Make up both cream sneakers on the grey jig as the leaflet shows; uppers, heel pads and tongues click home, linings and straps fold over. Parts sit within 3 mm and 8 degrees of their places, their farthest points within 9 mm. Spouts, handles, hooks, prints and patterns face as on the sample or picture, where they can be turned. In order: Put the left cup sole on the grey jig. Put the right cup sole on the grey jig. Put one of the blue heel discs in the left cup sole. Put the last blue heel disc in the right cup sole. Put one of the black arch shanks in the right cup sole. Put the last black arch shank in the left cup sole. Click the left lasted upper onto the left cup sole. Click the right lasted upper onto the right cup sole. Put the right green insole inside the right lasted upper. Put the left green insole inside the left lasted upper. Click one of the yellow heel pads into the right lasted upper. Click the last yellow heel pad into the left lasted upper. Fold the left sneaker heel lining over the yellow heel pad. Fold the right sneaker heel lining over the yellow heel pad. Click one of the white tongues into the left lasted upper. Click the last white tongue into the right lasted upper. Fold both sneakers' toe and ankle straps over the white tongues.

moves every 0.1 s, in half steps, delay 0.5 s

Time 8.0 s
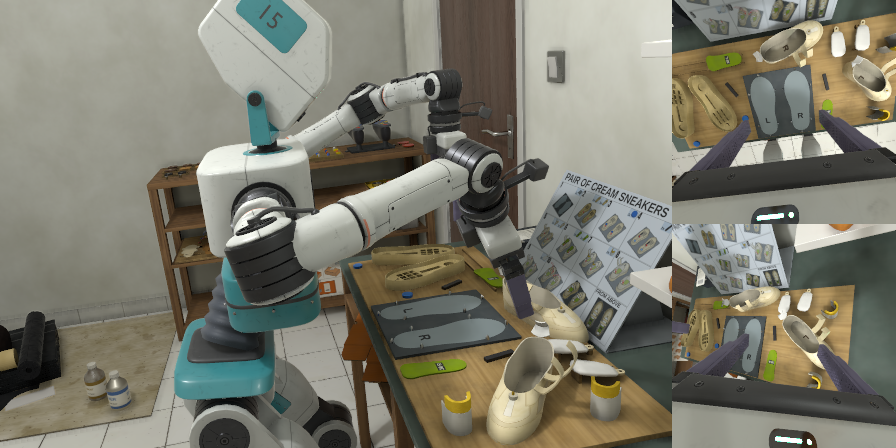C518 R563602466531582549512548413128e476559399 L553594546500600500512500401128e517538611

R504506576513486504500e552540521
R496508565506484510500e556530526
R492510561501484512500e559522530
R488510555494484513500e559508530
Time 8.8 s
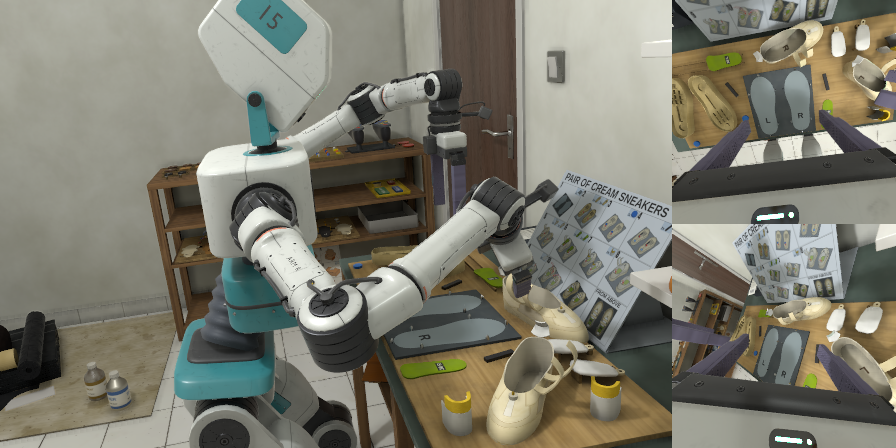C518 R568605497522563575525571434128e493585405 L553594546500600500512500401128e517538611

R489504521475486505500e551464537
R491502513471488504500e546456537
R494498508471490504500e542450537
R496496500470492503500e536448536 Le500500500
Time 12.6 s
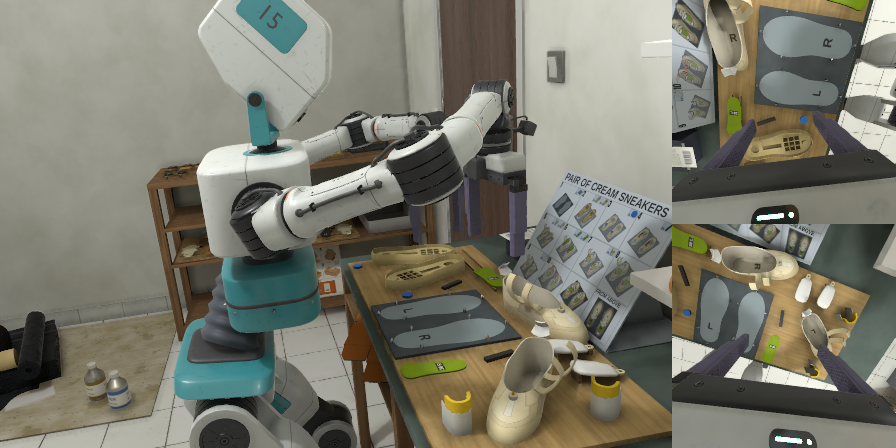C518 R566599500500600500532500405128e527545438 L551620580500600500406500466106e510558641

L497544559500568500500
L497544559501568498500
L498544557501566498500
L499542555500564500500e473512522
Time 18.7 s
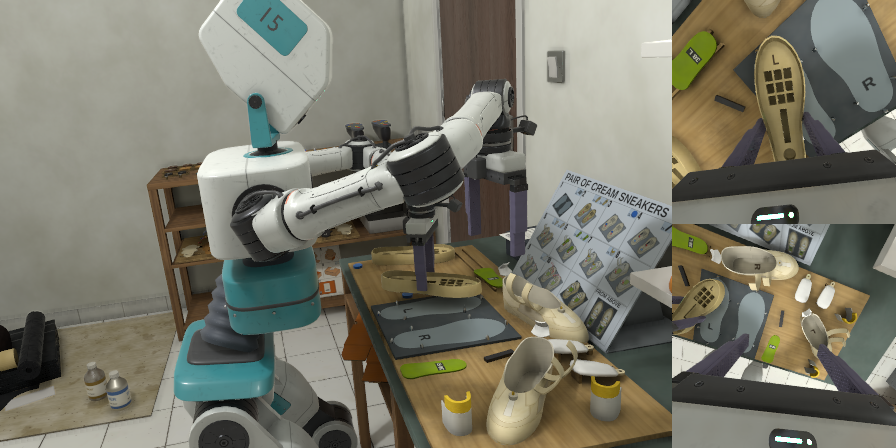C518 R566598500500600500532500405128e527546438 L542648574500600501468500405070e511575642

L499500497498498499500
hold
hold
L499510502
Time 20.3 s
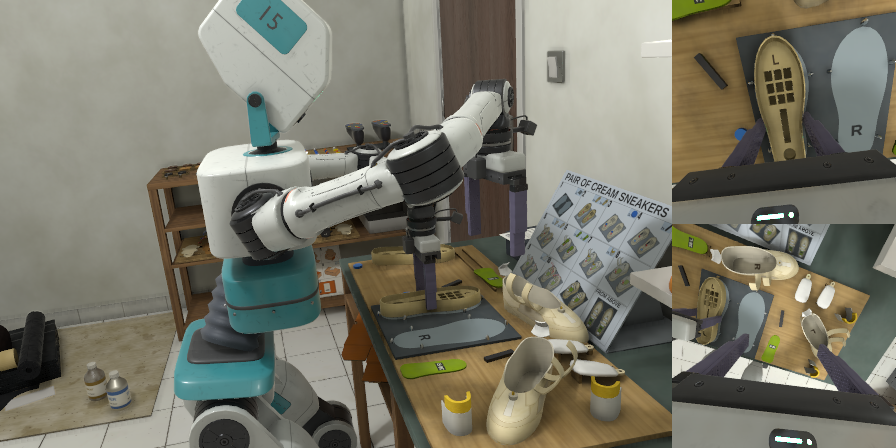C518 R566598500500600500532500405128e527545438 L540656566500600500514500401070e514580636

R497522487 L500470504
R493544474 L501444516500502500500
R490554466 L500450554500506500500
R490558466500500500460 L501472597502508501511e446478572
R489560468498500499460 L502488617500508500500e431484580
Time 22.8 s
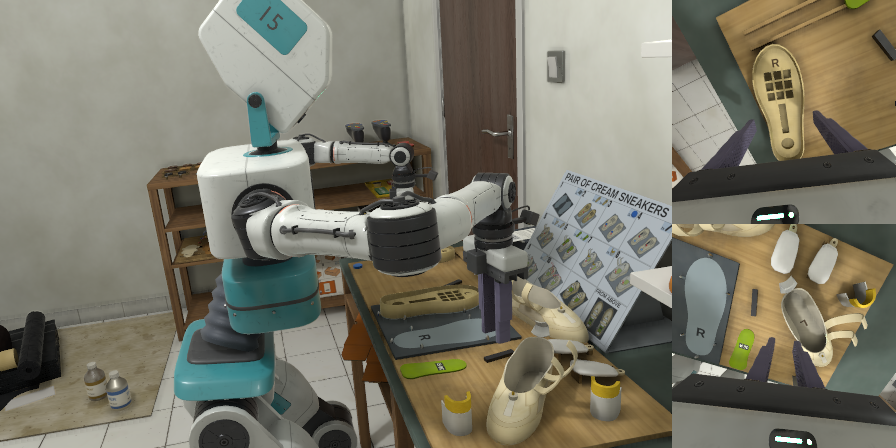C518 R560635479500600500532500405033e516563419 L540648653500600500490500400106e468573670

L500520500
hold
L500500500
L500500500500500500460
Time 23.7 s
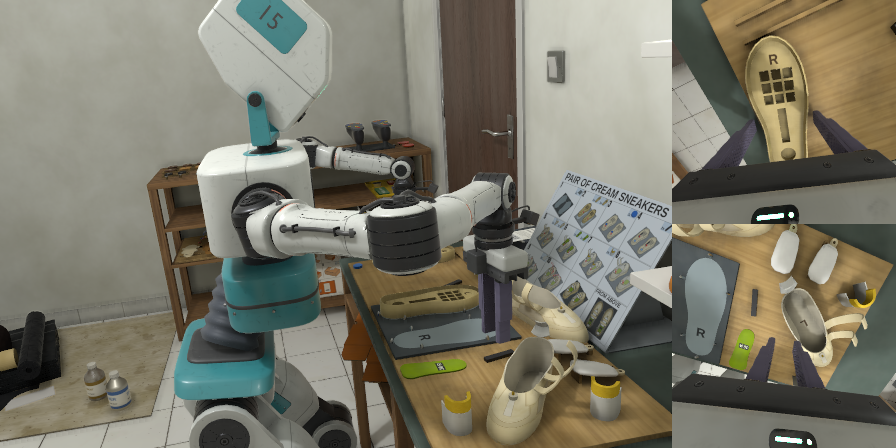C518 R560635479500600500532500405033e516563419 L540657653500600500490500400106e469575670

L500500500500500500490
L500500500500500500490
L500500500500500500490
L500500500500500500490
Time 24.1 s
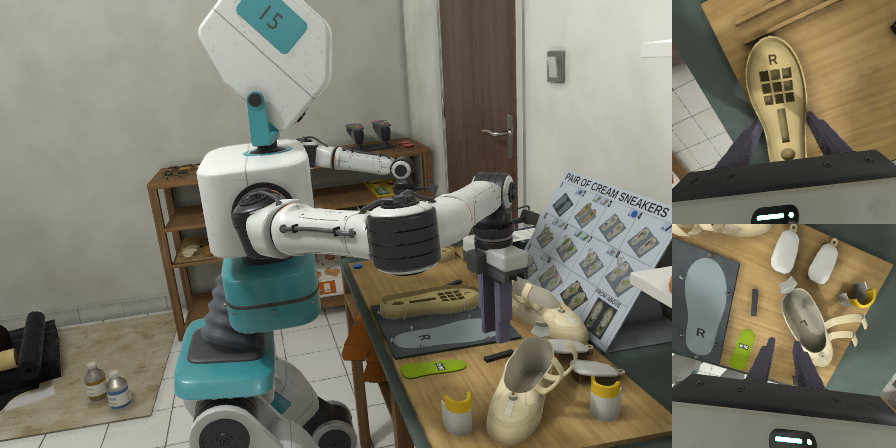C518 R560635479500600500532500405033e516563419 L540657653500600500490500400081e469575670

L500500500500500500490
L500500500500500500490
L500500500500500500490
L500500500500500500490
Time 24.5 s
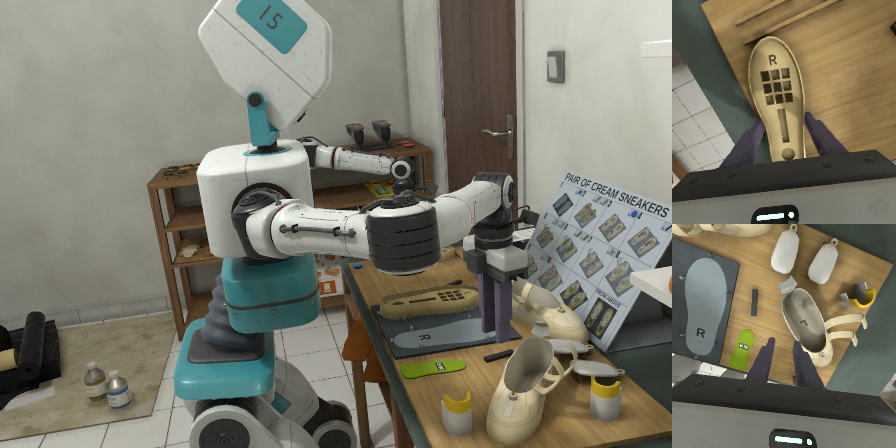C518 R560635479500600500532500405033e516563419 L540657653500600500490500400075e469575670

L500500500500500500490
L500500500500500500490
L500500500500500500490
hold
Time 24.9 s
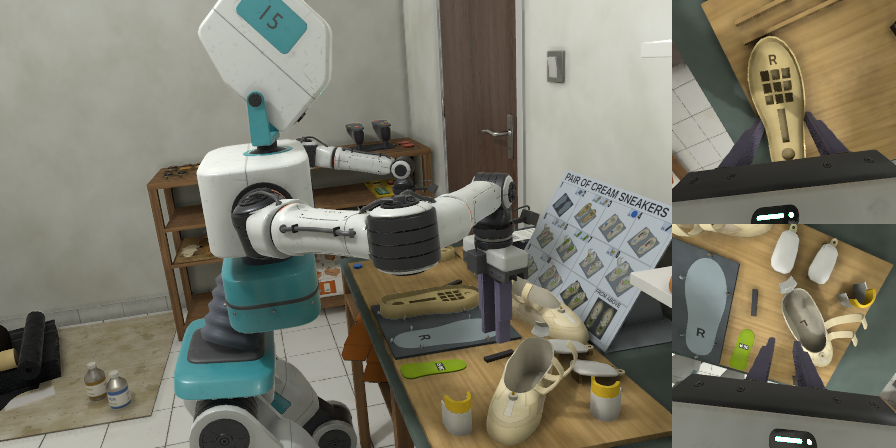C518 R560635479500600500532500405033e516563419 L540657653500600500490500400076e469575670

L500486496
L500462487
L504450460501498498490
L504458421500496500500
L505472393500494500500
L505480382500494500500e551496483
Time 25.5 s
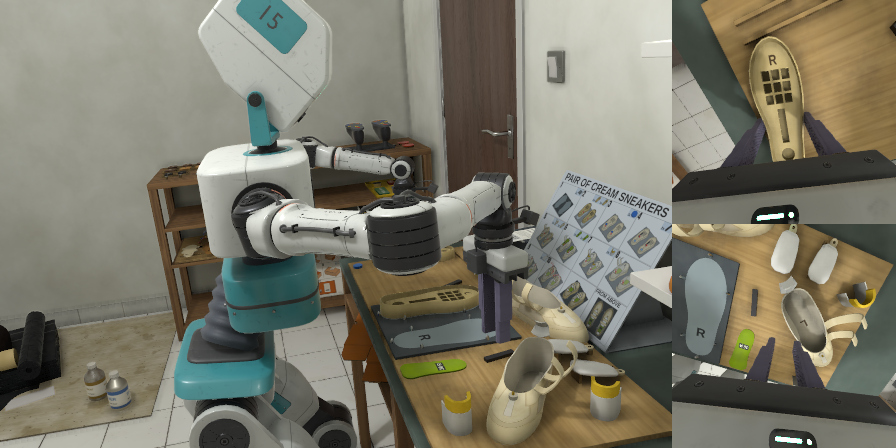C518 R560635479500600500532500405033e516563419 L540657653500600500490500400073e469575670

L505482379500494500500e561490477
L505484379497494501500
L505484379497494501500
L505484379498494499500
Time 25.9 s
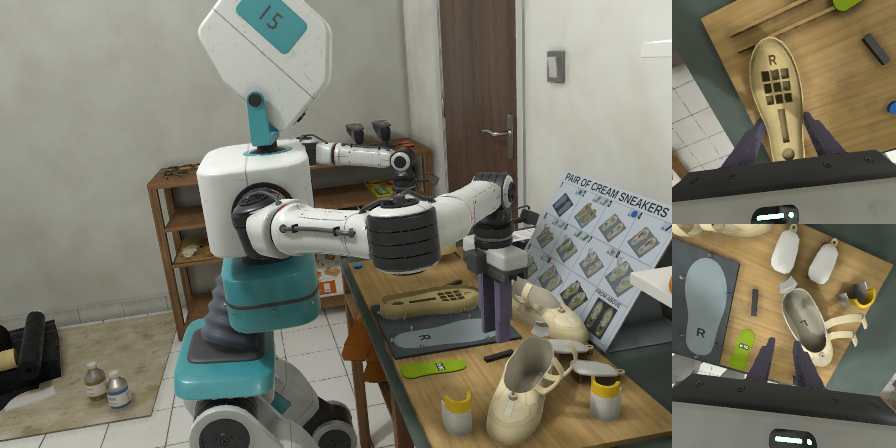C518 R560635479500600500532500405033e516563419 L541649644500600500492500400071e471573669

L505484379500494500500e579494445
L505484379500494500500e580490435
L505486379498492499500e573496429
L505492377498492499500e570500423
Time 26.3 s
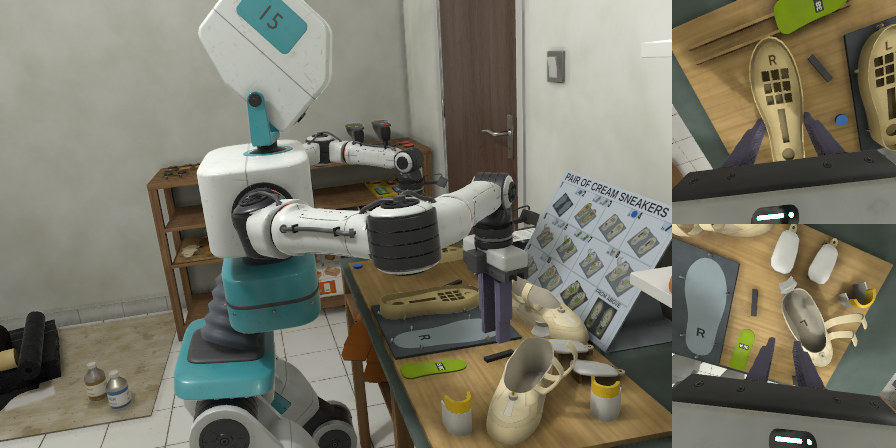C518 R560635479500600500532500405033e516563419 L542645617500600501497501400071e484572664

L503498378498494499500e567498415
L505496379498494499500
L505496379498494499500
L503500378498494499500
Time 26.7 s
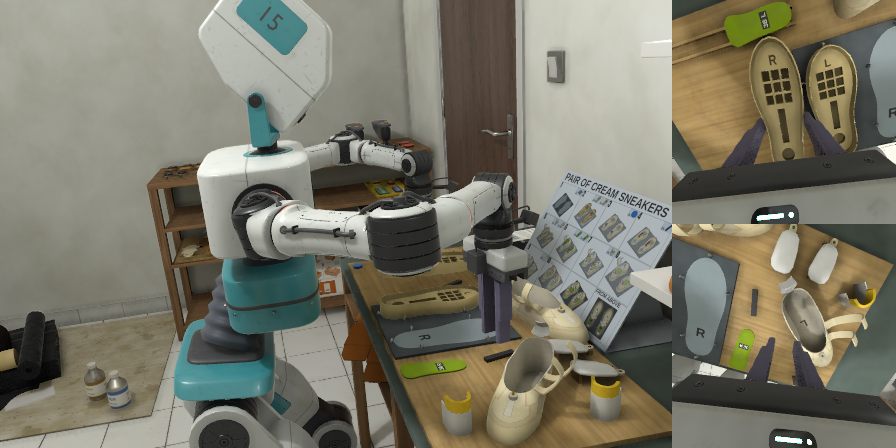C518 R560635479500600500532500405033e516563419 L543642590499600502502502400071e502572652

L505512384498494499500
L505528391498494499500
L504538417e513518424
L502540452499498497500e505518453
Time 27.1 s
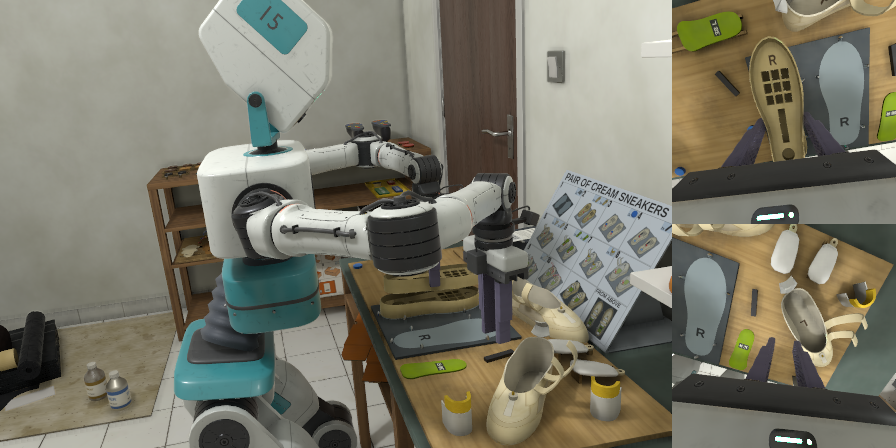C518 R560635479500600500532500405033e516563419 L544641563499600501508501400071e517571632

L502532479e501514480
hold
hold
hold
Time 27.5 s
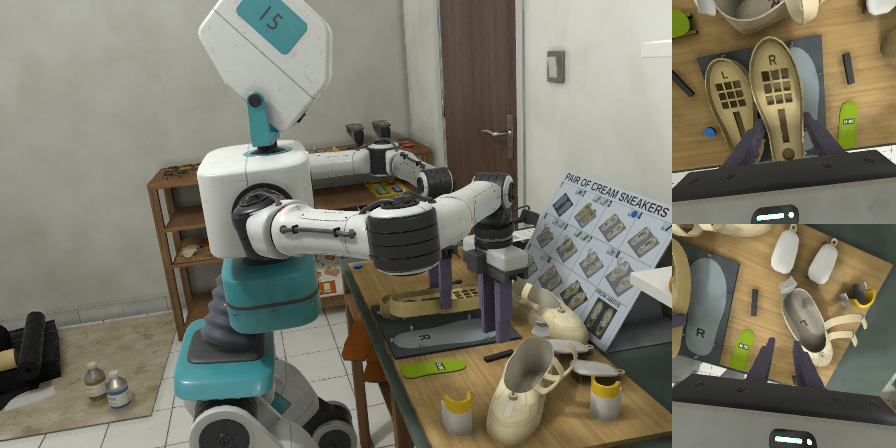C518 R560635479500600500532500405033e516563419 L545644537499600501513501401071e525574608

hold
L500508500
L500518500
L500520500
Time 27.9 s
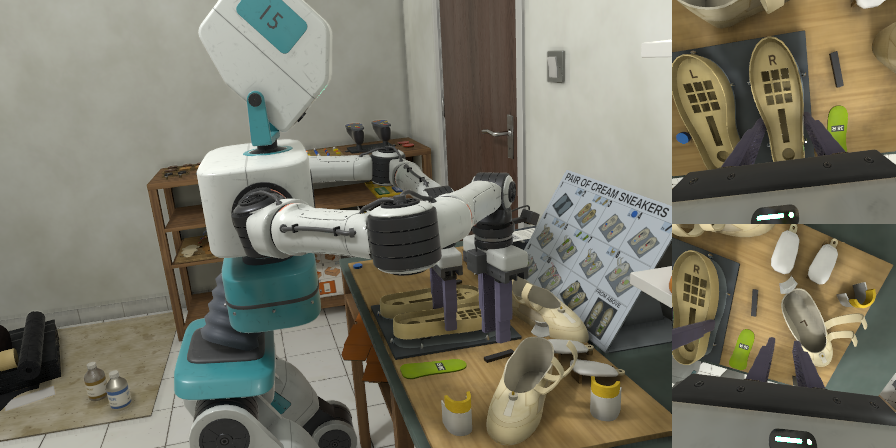C518 R560635479500600500532500405033e516562419 L545651530500600501514501401071e526577602

L500516500
L500510500
L500506500500500500525
hold
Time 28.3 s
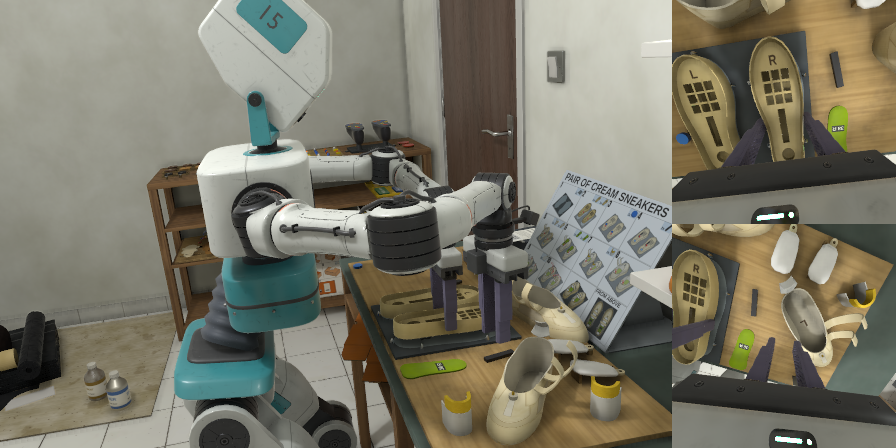C518 R560635479500600500532500405033e516563419 L545652530500600501514500401071e526577602

hold
hold
hold
L500500500
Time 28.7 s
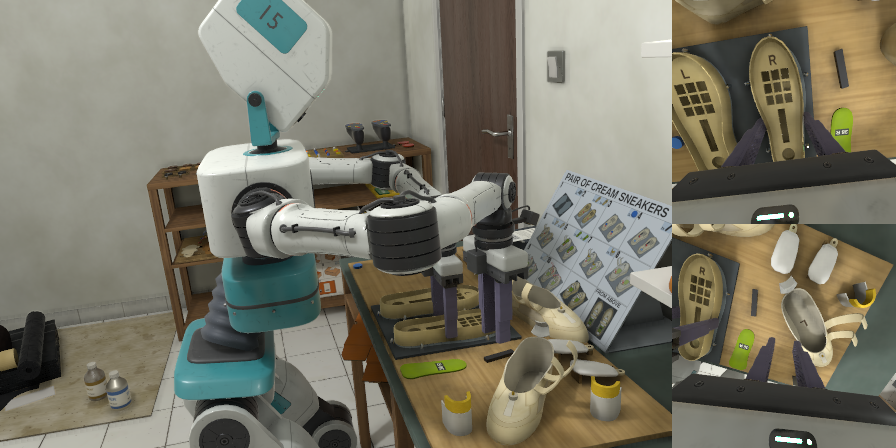C518 R560635479500600500532500405033e516563419 L545655530500600500514500401071e526580602

hold
hold
R507512521 L498470504500502500500
R515526546 L496442512500508500500
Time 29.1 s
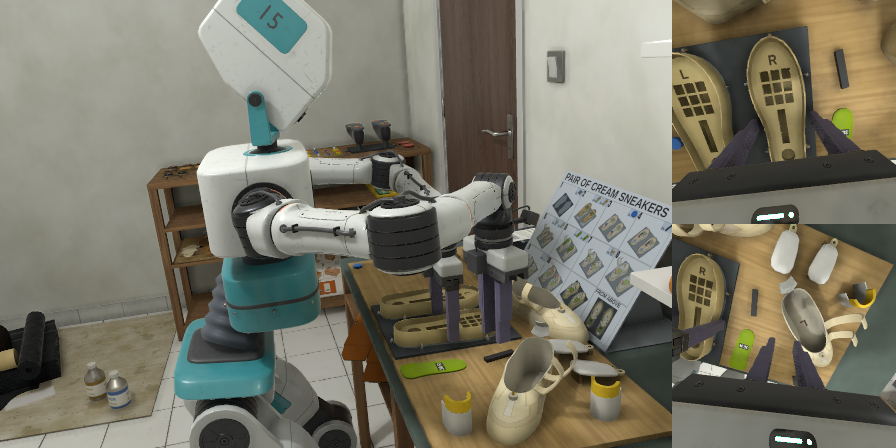C518 R560635479500600500532500405033e516563419 L545656530500600501514501401096e526580602

R520540564 L492450538500530500500
R523550574 L485472566500550500460
R523556574 L481488582500560500460e483484583
R521556564e541518561 L479496586502566501460
R516544548 L479498586502566501500
R511528532 L480500589501566503469
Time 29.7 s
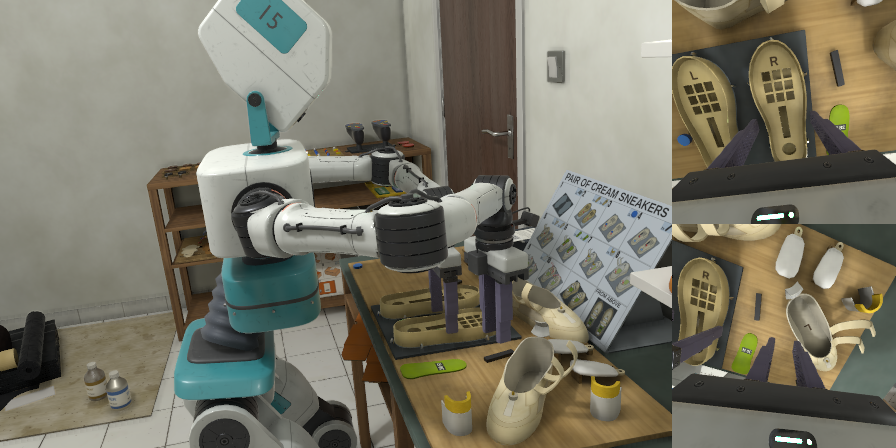C518 R561638484500600500532500405033e520563422 L545649531500600500511500401096e526577603

R504514515 L478500588501566503500
R503504504 L479500586502566501500
L479500586502566501500
L479502586502566501500e445494569
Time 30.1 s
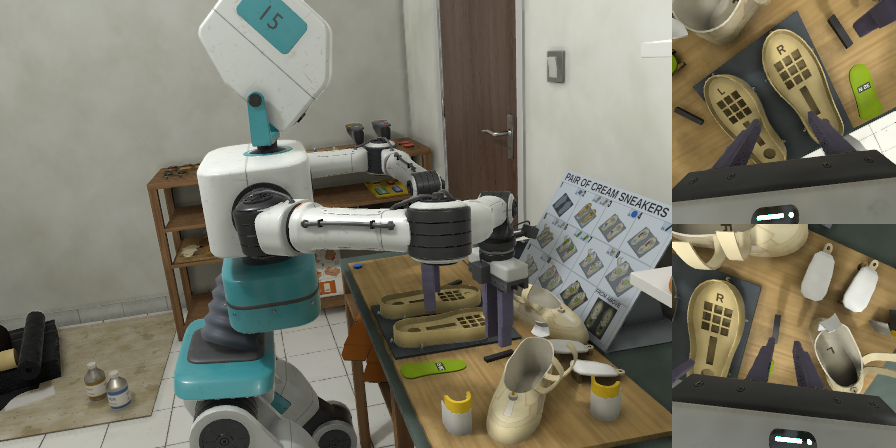C518 R566650500499600499532499405033e531567436 L541645548501600500467500406077e522573620

L481520578502560501500e448496559
L486538564502548501500
L491538545500534500500
L493530528500522500500
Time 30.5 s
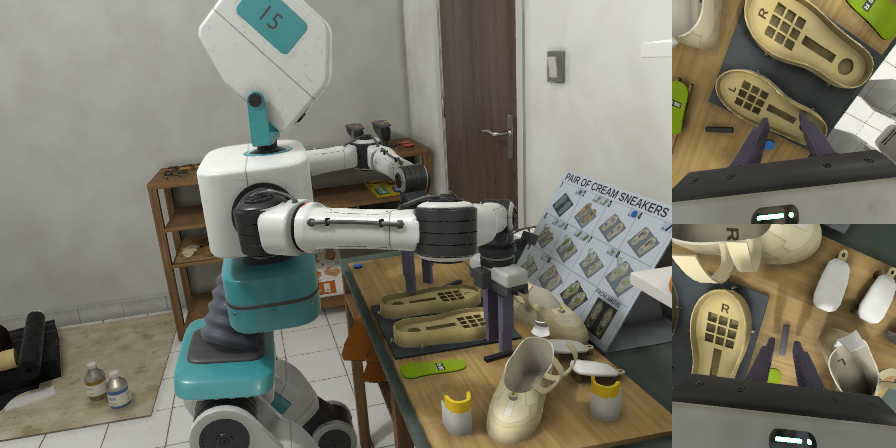C518 R568653504500600499532500405033e533569440 L537645565500600500429500429056e513573639

L497518514500512500500
hold
hold
hold
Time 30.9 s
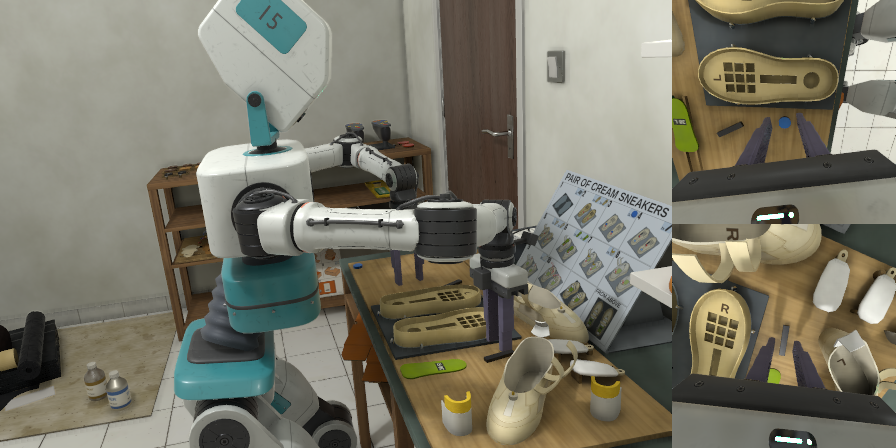C518 R568654504500600500532500405033e533569440 L532648583500600500405500469046e501573652

hold
L500514500
L500526500
L500528500
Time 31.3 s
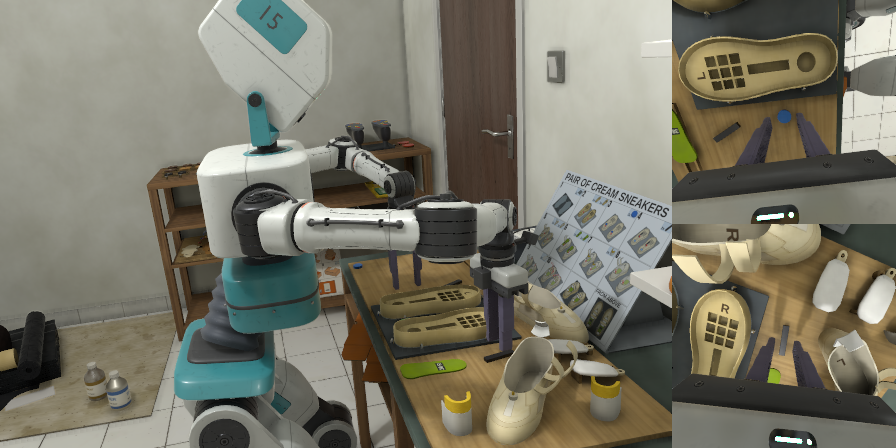C518 R568653504500600500532500405033e533569440 L531654588500600500401500483046e498575655

L498524499
L500514500
L500504500
hold
L500500500502498501477
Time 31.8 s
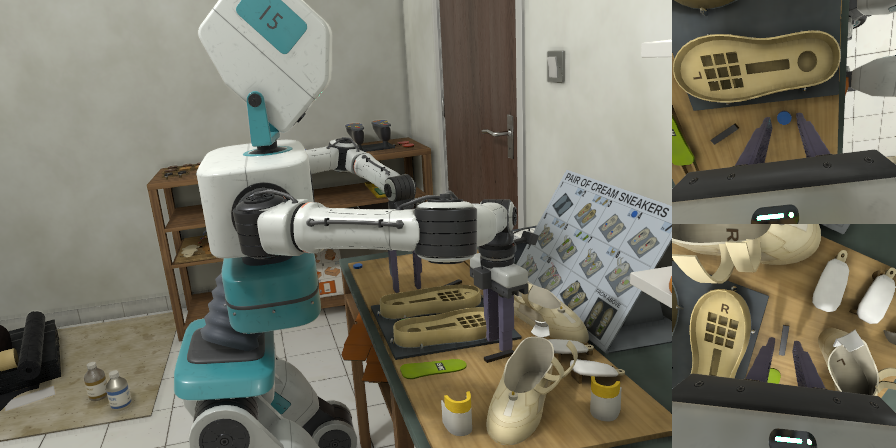C518 R568653504500600500532500405033e533569440 L531657588500600500401500483046e498576655

hold
L500500500500500500500
hold
hold
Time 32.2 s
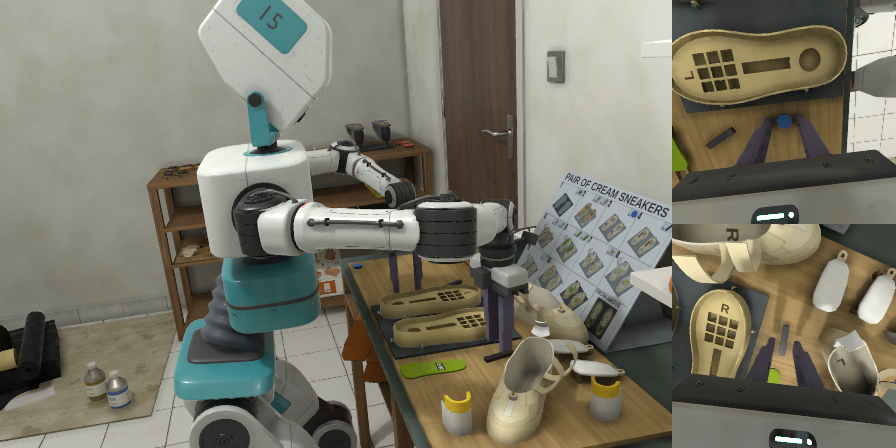C518 R568653504500600500532500405033e533569440 L531660588500600500401500483046e498578654

hold
hold
hold
L497470492
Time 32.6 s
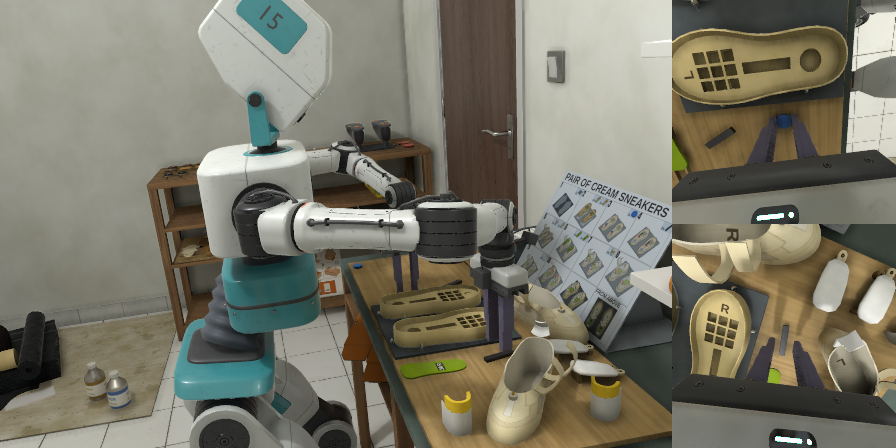C518 R568653504500600500532500405033e533569440 L531660588500600500402500483027e499578654

L495440479
L486430453500502500500
L475434425500504500500
L469460406502504501500e564478436
L468494403500504500500
L478520433
L488534470
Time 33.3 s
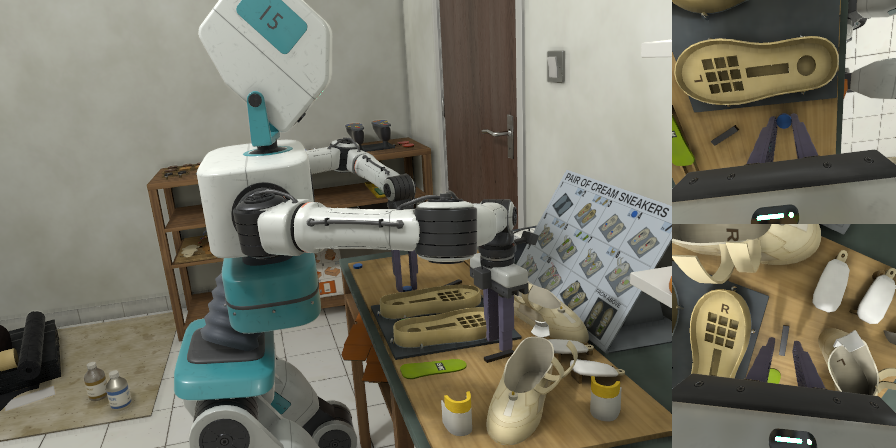C518 R568653504500600500532500405033e533569440 L530653586500600500402500483027e499576654

L497526492
hold
hold
hold
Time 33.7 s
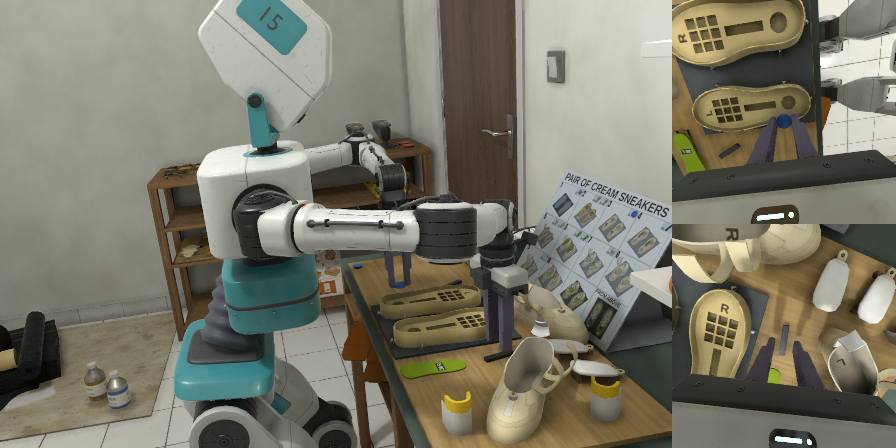C518 R568654504500600500532500405033e533569440 L524645567500600501401501485027e512572640

L501510498
L501520498
L500520500
L499516502
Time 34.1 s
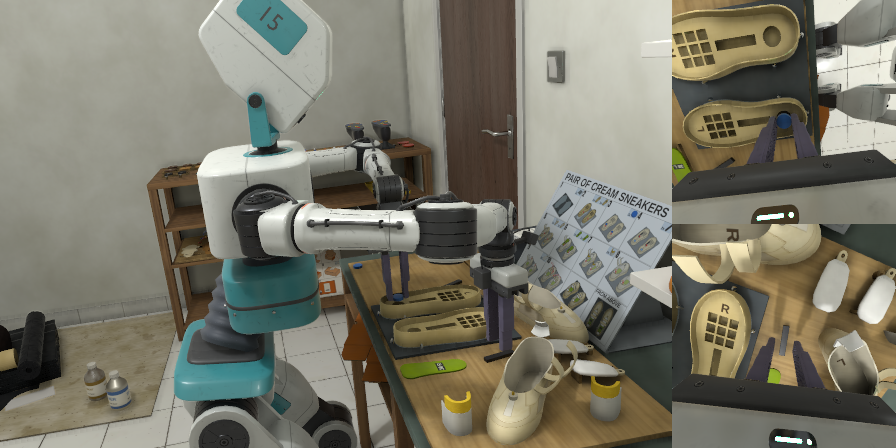C518 R568653504500600500532500405033e533569440 L523650563500600500401500486027e514575637

L500510500
L500506500500502500510
L500502500500502500507
L500502500
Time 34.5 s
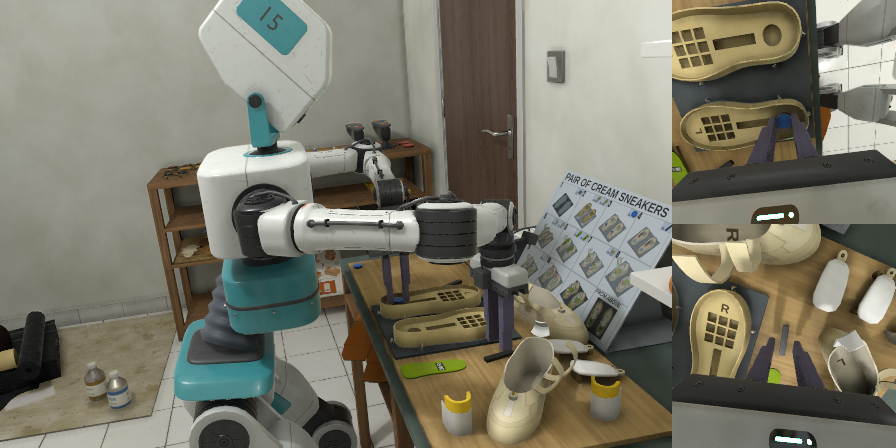C518 R568653504500600500532500405033e533569440 L523652563500600500401500486027e514576637

hold
hold
hold
hold
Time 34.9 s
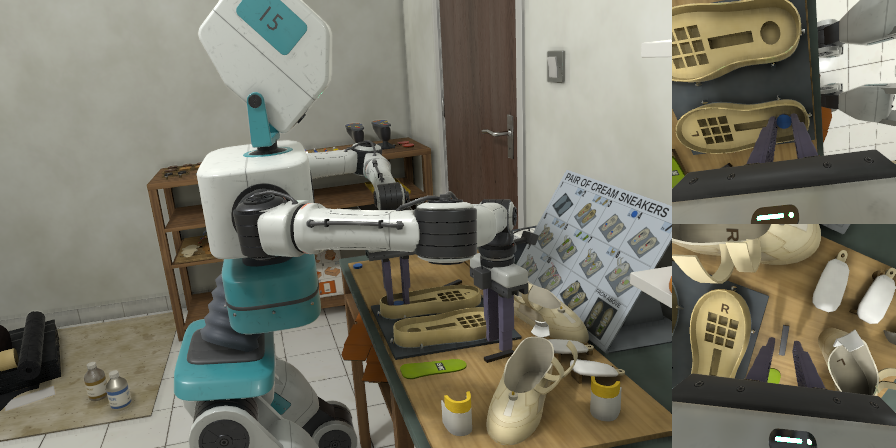C518 R568653504500600500532500405033e533569440 L523654563500600500401500487027e514577637

hold
L500474504
L498450513500504500500
L489454544500518500500
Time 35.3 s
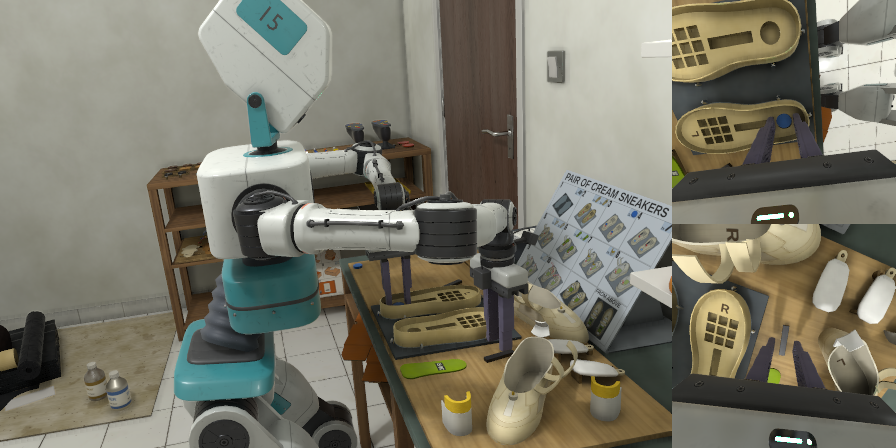C518 R568653504500600500532500405033e533569440 L523654563500600500401500487034e514577637

L480474580500532500512
L475492599500542500500e423484587
L473504607502544501500
L472512609502546501500
L472514609502546501500
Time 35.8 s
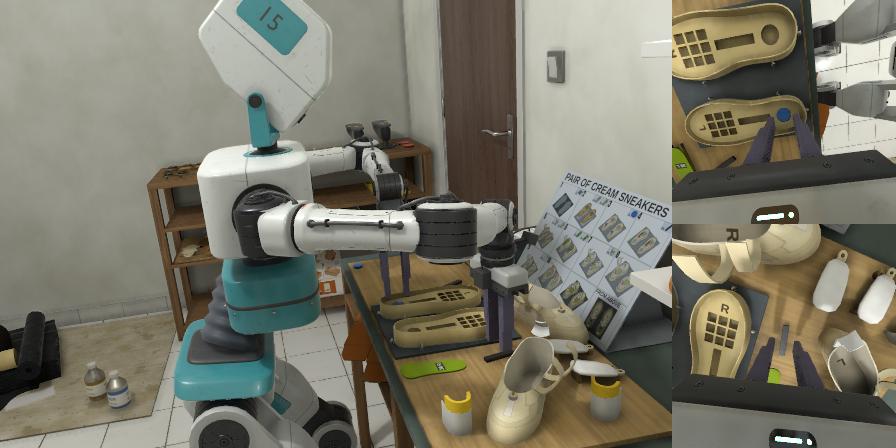C518 R568653504500600500532500405033e533569440 L522647565500600500401500490034e513574638

L471514611502546501500
L473514612502546501500
L473512612502546501500
L471512611502546501500
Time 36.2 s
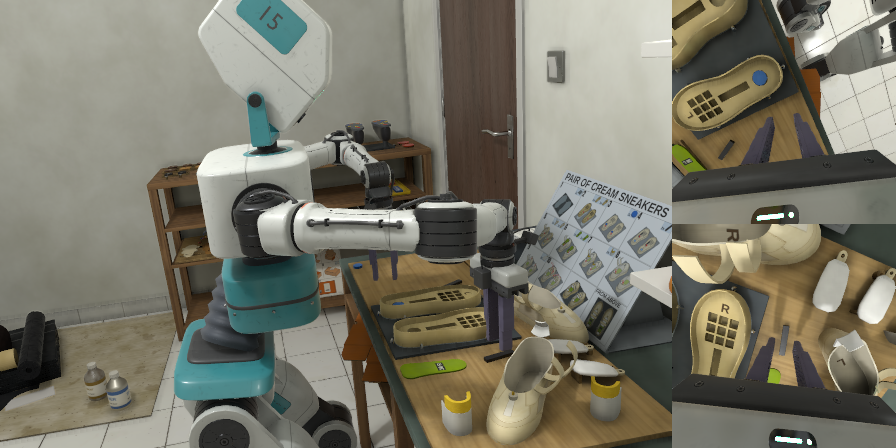C518 R568653504500600500532500405033e533569440 L517646588500600500402500521046e496571656

L471514611502546501500
L473514607502546501500
L476510597502542501500
L479508583500536500500
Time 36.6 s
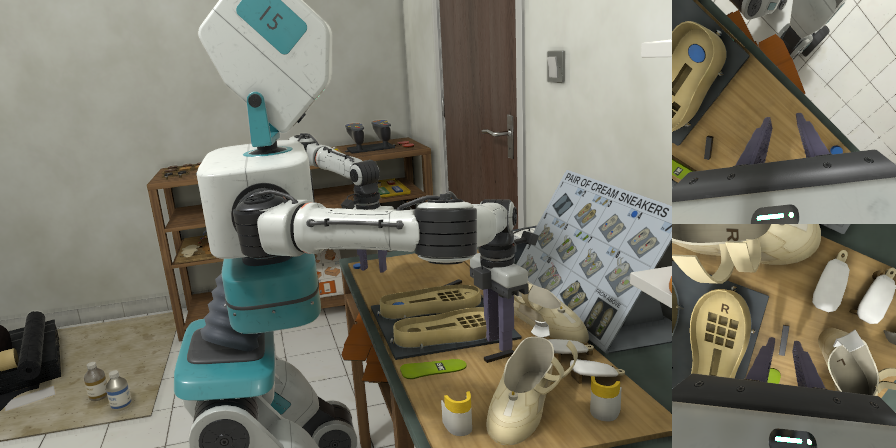C518 R568653504500600500532500405033e533569440 L510649612500600500416500554046e468572670

L486506560501526498500
L491504540503516499500
L496502521502508501500
hold
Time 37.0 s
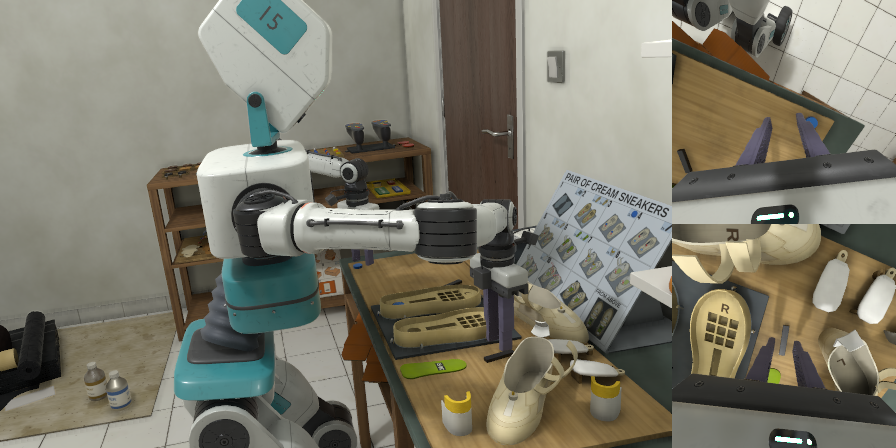C518 R568653504500600500532500405033e533569440 L504652636499600500439500579046e442572672

hold
hold
L499512497500512500500
L499524497500520500500
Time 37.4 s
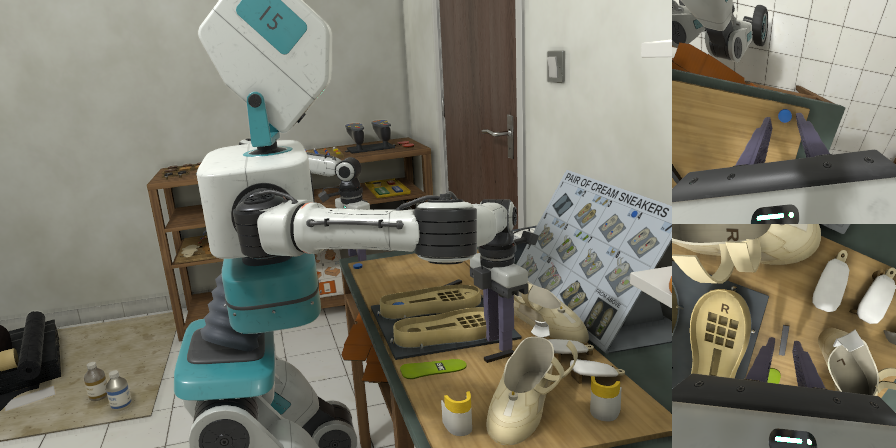C518 R568653504500600500532500405033e533569440 L501653648500600500453500588046e431571670

L501530498500514500500
L501530498
L498520499
hold
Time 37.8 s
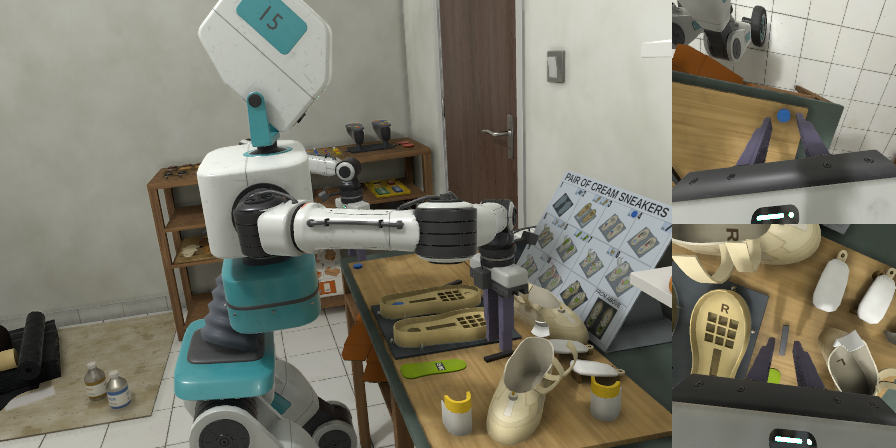C518 R568653504500600500532500405033e533569440 L501653648500600500455500589046e431571670

L500500500
L500500500500500500478
hold
hold
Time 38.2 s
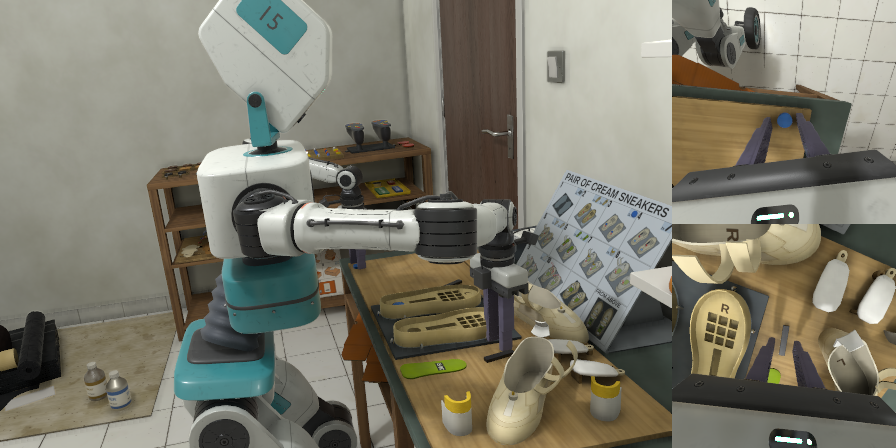C518 R568653504500600500532500405033e533569440 L501660648500600500463500593046e433571671

hold
hold
hold
hold
L500500500500500500496
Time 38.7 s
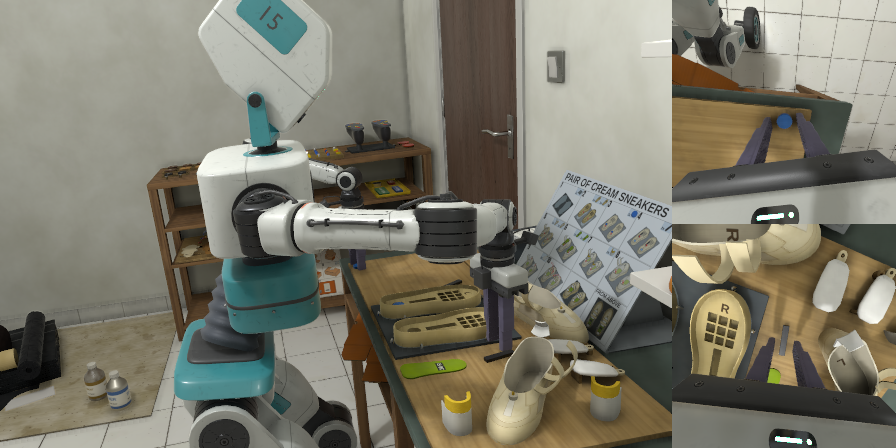C518 R568653504500600500532500405033e533569440 L501660648500600500463500593040e433571671

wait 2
L504476488500496500500
L506454470500490500500
L514460436500480500500
L523476404500470500500
L525482387500466500500
L525484383498464499500e613502503
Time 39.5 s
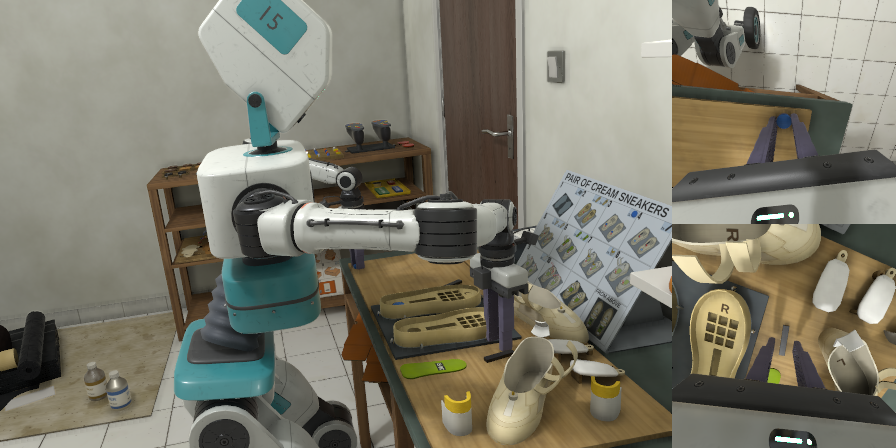C518 R568653504500600500532500405033e533569440 L501660648500600500463500593027e433571671

L525484383498462499500e628494490
L526482381498460499500
L526482381497460501500
L526482381497462501500
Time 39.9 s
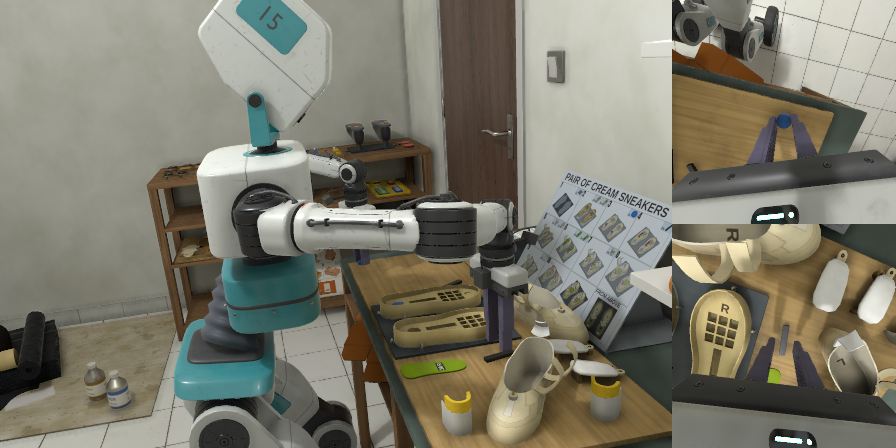C518 R568653504500600500532500405033e533569440 L505652631500600501447499585027e441572672

L526484381498462499500
L526486381498462499500e623494416
L524490380498462499500e612494406
L525494378498462499500e598500397
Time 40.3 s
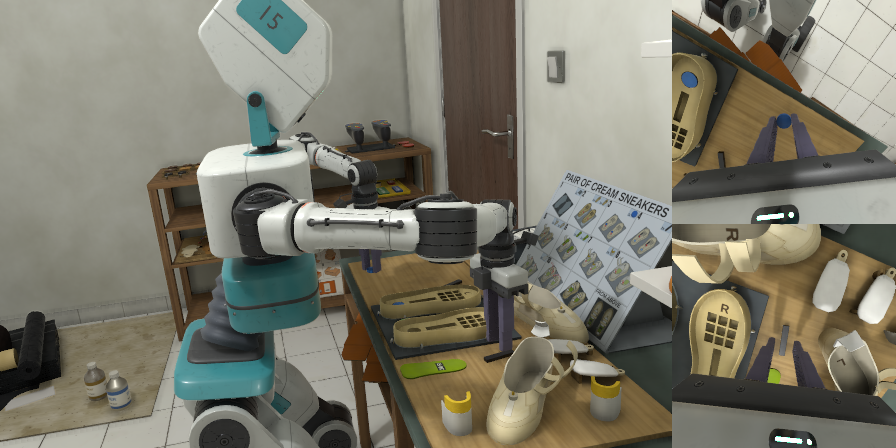C518 R568654504500600499532500405033e533569440 L510648608500600501427500569027e469572670

L524496380497462501500e583502392
L526498381498462499500e567504388
L527500379498462499500e555506385
L526502381498462499500e543502387
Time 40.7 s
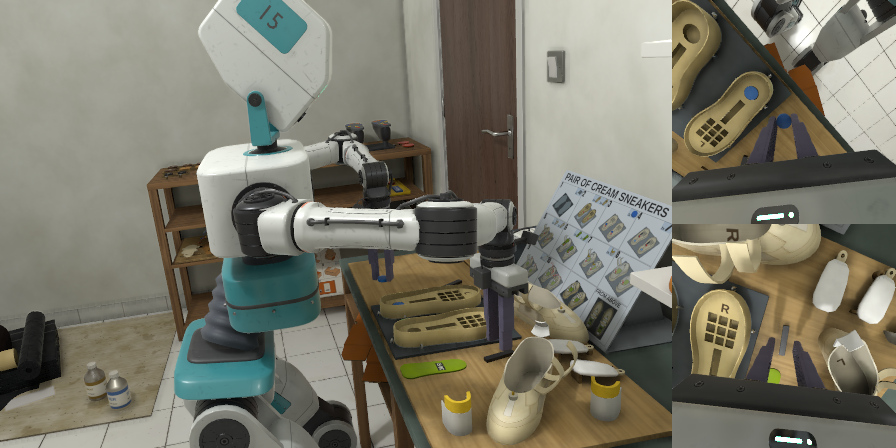C518 R568653504500600500532500405033e533569440 L516645582500600501411499545027e499571654

L525504392498464499500
L522510406498470499500
L514524440496480498500
L508534475
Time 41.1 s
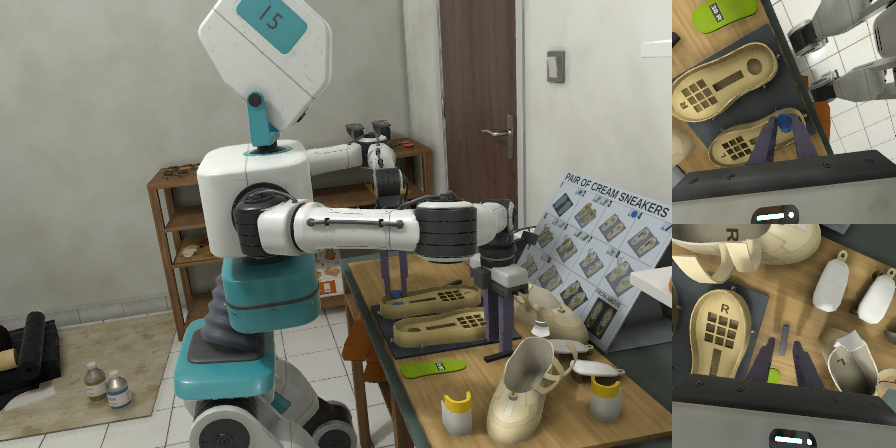C518 R568653504500600500532500405033e533569440 L522644552500600501401499513027e518571629

L504524496498498499500
L502508501
hold
hold
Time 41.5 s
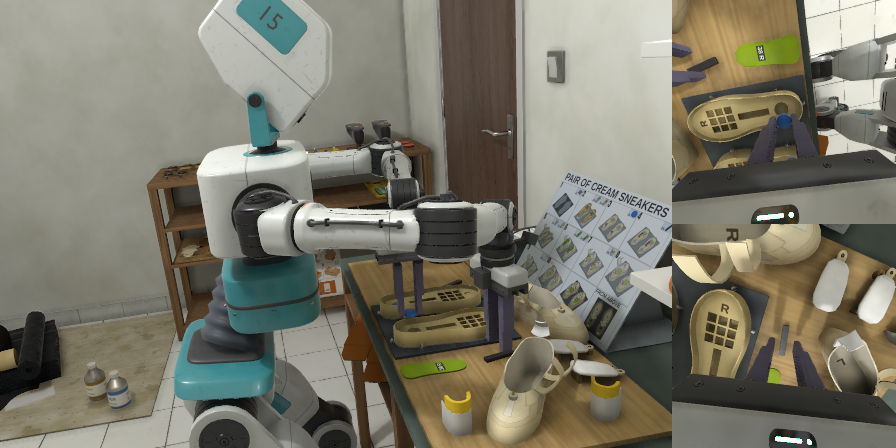C518 R568653504500600500532500405033e533569440 L527645529499600501401499489027e526572605

R498514499 L502516501
R498528499 L501530503501500498500
R500532500 L500524500
R500526500 L500510500
R500514500501498498500
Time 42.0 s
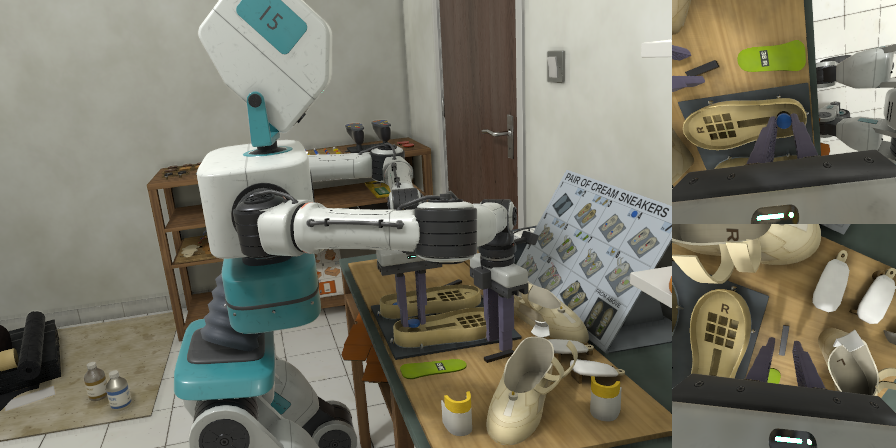C518 R568653504500600500532500405033e533569440 L528650528500600500401500486027e526575603

hold
hold
R500500500500500500476 L502502501500500500510
L502502501500500500507
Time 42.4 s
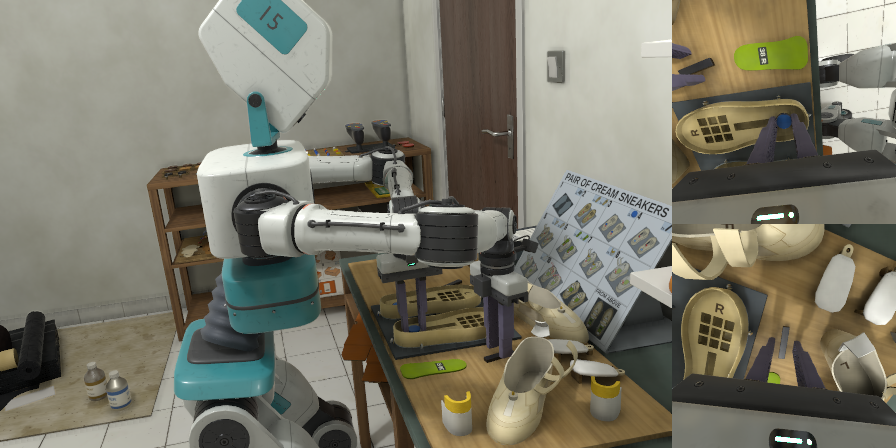C518 R568658504500600500532500405033e533572441 L528654528500600500401500486027e526577602

hold
hold
hold
hold
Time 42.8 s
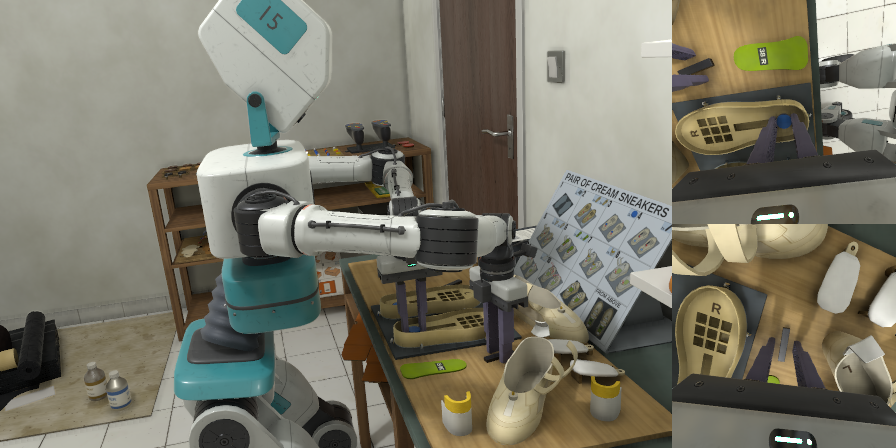C518 R568660504501600500533500406033e533572440 L528654528500600500401500486027e526578602

hold
R500500500500500500497
R500500500500500500497
R500500500500500500497
